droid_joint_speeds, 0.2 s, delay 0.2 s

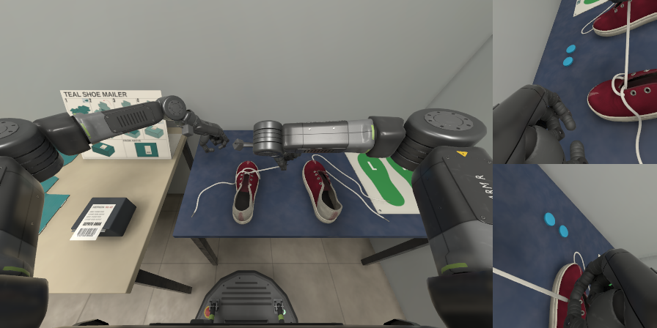R joints 95 25 -99 107 55 -107 93, 473 -139 163, -13 -34 -93, 94 -35 0, 0, tips 17 39 107, 19 51 109, 7 44 68, -10 41 60, -21 40 54. L joints 95 37 -102 79 116 -48 -29, 560 116 151, -7 -4 -100, -47 88 0, 5, tips 17 -32 106, 18 -62 108, 6 -43 74, -10 -40 66, -21 -39 60. Torso joints 274. Base. Head 0 46. Camera 101 1 601, 65 0 -76, 0 -100 0

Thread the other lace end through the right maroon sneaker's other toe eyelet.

[0.40, 0.25, -0.24, 0.25, 0.28, 0.13, 0.05, 1.00, 0.000, 0.000, 0.000, 0.000, 0.000, 0.000, 0.000, 0.000, 0.000, 0.000, 0.000, 0.000, 0.000, 0.000, 0.000, 0.02, 0.00, 0.00, 0.01, 0.00, -0.01, 0.01, 0.94, 0.000, 0.000, 0.000, 0.000, 0.000, 0.000, 0.000, 0.000, 0.000, 0.000, 0.000, 0.000, 0.000, 0.000, 0.000, -0.008, 0.000, 0.000, 0.00, 0.00, 0.00]
